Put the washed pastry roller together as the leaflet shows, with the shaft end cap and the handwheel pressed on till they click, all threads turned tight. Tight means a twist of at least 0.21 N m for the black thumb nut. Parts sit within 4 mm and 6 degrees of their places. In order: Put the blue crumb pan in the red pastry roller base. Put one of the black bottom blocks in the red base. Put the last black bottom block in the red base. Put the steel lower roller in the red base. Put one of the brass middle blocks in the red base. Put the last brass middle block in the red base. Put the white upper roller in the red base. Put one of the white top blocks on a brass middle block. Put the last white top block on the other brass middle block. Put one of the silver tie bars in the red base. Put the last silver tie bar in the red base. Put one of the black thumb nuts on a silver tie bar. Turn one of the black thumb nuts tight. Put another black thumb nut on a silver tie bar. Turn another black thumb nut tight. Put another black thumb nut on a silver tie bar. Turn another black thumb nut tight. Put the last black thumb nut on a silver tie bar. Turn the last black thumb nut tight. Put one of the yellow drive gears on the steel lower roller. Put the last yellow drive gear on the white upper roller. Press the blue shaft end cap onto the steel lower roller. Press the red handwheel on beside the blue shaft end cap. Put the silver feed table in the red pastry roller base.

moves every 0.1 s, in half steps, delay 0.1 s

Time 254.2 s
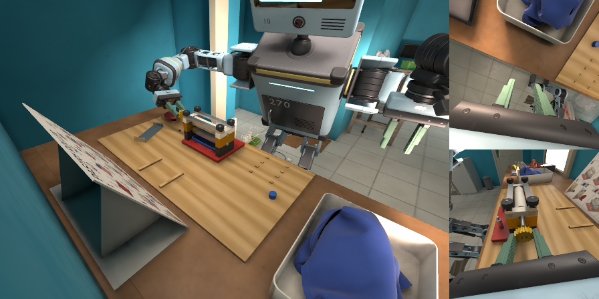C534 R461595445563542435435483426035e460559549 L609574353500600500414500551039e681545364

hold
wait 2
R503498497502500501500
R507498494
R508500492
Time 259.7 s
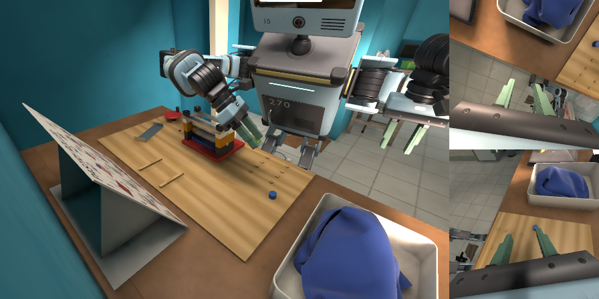C534 R530580365566571475470495405048e460547447 L609573353500600499414501551039e681544364

R550548439506492507500
R534564456506492507500
R520580474507492505500
R509580489505494504500
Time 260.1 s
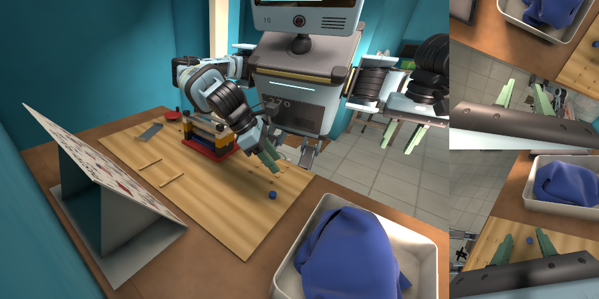C534 R539594355564575484476499403048e472553434 L609574353500600500414501551039e681544364

R501570498503496503500
R497548501501498503500
R499526502
R500510500
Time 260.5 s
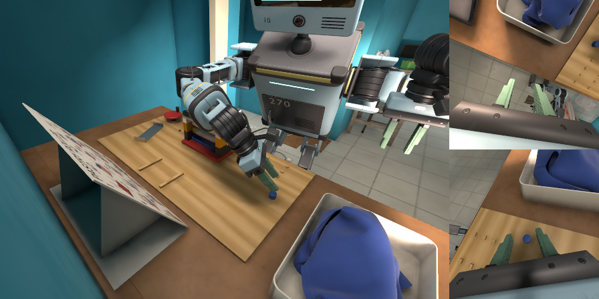C534 R539605355563577486479500402048e473559432 L609574353500600500414500551039e681544364

hold
hold
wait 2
R500508500500498500488e501496498
R498516499
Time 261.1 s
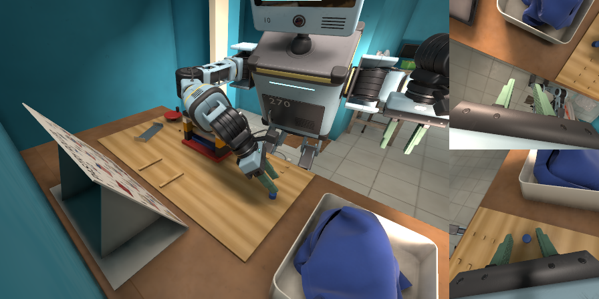C534 R539606355563577486479500402045e474559432 L609574353500600500414500551039e681544364

R497528501
R497534501
R499536502
R500530500
